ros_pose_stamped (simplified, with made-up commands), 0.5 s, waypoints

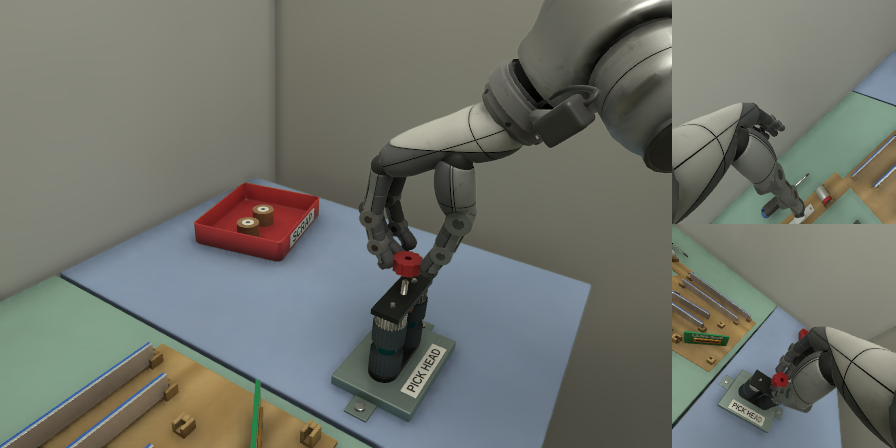R 507 -263 980, 0 0 -100, 98 19 0, 20, tips 16 33 134, 25 69 135, 7 69 136, -11 64 132. L 649 183 1101, 0 0 -100, -100 0 0, 104, tips 9 10 133, 25 -112 135, 6 -113 135, -11 -113 131. Base. Camera 302 77 1220, 58 -67 -48, -74 -67 5
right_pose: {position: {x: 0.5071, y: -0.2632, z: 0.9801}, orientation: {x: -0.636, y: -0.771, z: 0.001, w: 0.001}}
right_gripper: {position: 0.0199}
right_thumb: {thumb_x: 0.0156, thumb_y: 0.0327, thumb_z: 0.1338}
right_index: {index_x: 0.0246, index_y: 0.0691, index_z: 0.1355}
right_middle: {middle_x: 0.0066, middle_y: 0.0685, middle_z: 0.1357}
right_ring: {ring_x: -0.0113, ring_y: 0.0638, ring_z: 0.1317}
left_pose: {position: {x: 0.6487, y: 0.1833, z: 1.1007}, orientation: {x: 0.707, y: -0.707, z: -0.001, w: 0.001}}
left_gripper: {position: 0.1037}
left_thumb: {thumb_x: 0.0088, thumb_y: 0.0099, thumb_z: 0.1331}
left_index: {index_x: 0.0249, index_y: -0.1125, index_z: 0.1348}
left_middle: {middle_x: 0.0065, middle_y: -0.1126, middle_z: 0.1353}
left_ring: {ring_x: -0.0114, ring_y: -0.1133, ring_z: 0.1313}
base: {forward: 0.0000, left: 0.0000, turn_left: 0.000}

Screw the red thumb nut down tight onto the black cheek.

right_pose: {position: {x: 0.5068, y: -0.2633, z: 0.9675}, orientation: {x: -0.636, y: -0.771, z: 0.001, w: 0.001}}
right_gripper: {position: 0.0053}
right_thumb: {thumb_x: 0.0157, thumb_y: 0.0417, thumb_z: 0.1312}
right_index: {index_x: 0.0239, index_y: 0.0638, index_z: 0.1341}
right_middle: {middle_x: 0.0065, middle_y: 0.0644, middle_z: 0.1341}
right_ring: {ring_x: -0.0113, ring_y: 0.0641, ring_z: 0.1317}
left_pose: {position: {x: 0.6488, y: 0.1833, z: 1.1006}, orientation: {x: 0.707, y: -0.707, z: -0.001, w: 0.001}}
base: {forward: 0.0001, left: 0.0000, turn_left: 0.000}
